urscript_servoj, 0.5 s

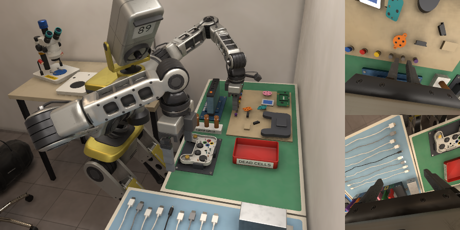R joints 158 60 -131 105 -56 103 -143, 354 -317 247, 0 0 -100, 0 100 0, 110. L joints 121 62 -123 122 -81 78 58, 364 258 36, 0 0 -100, 6 -100 0, 20. Torso joints 278. Base. Camera 607 -848 738, -37 75 -54, 92 39 -9
servoj([2.7603, 1.0438, -2.2837, 1.8284, -0.9771, 1.8056, -2.4919]) # right
rq_move(0) # right
servoj([2.1079, 1.0877, -2.1500, 2.1349, -1.4112, 1.3684, 1.0204]) # left
rq_move(208) # left
set_torso([0.278])
set_base([0.000, 0.000, 0.0000])

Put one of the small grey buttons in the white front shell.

servoj([2.0887, 1.0866, -2.1571, 2.1354, -1.4298, 1.3504, 1.0286]) # left
